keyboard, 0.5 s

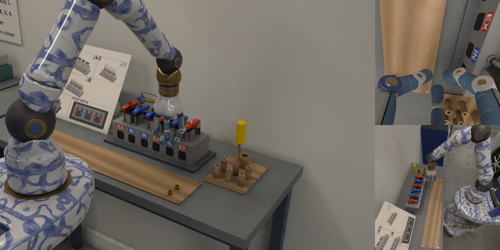R -36 624 1222, 0 100 0, 79 0 62, 17, tips 0 -17 147, 14 8 146, -14 8 147. Base. Camera 737, 2 43 90, 100 -4 0

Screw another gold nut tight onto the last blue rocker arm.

> d28 f60 s86 q44
